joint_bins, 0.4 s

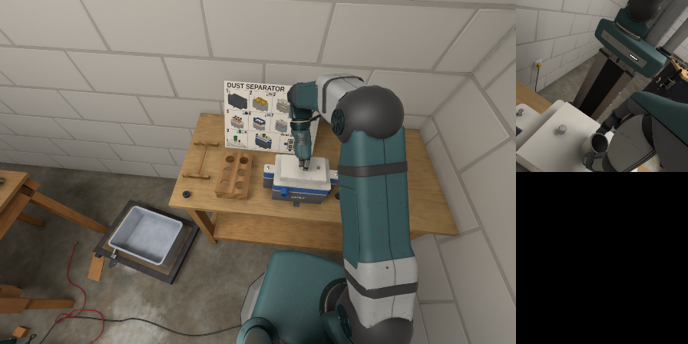R joints -28 45 84 88 -161, 468 190 188, 8 -18 -98, -97 -23 -4, 15, tips 16 26 124, 16 66 125, 7 45 63. Torso joints 709. Base. Head 21 58. Camera 4 197 826, 49 19 -85, 35 -94 0

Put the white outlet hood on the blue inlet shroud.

128 128 129 128 128 59 128 116 130 127 140 130 128 128 128 128 128 128 128 128 128
